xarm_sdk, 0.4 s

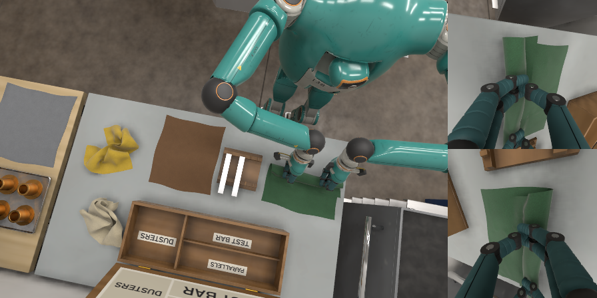R 477 -72 886, 38 0 -93, -93 1 -38, 0, tips 0 2 143, 12 0 144, -12 0 144. L 474 65 885, 38 0 -92, 92 0 38, 0, tips 0 1 144, 12 2 144, -12 4 145. Base. Camera 577 -295 1804, -16 -3 -99, -20 98 0
right.set_servo_cartesian([477.0, -71.7, 885.6, -157.8, 0.4, -90.4])
right.set_gripper_position(0)
right.move_thumb(0.0, 1.9, 143.0)
right.move_index(11.5, -0.2, 144.3)
right.move_middle(-11.5, -0.3, 144.3)
left.set_servo_cartesian([474.4, 65.2, 884.6, 157.4, 0.1, 89.7])
left.set_gripper_position(0)
left.move_thumb(0.0, 0.5, 143.6)
left.move_index(11.5, 1.7, 143.7)
left.move_middle(-11.5, 4.5, 144.8)
base.move(0.0, 0.0, 0.0)

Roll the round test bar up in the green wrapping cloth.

right.set_servo_cartesian([462.5, -72.5, 882.5, -158.1, 0.4, -90.4])
right.move_thumb(0.0, 7.9, 140.0)
right.move_index(11.5, -3.0, 143.4)
right.move_middle(-11.5, -2.4, 143.1)
left.set_servo_cartesian([460.8, 65.4, 881.4, 157.8, 0.1, 89.8])
left.move_thumb(0.0, -1.5, 142.6)
left.move_index(11.5, 0.5, 144.9)
left.move_middle(-11.5, 5.3, 144.5)
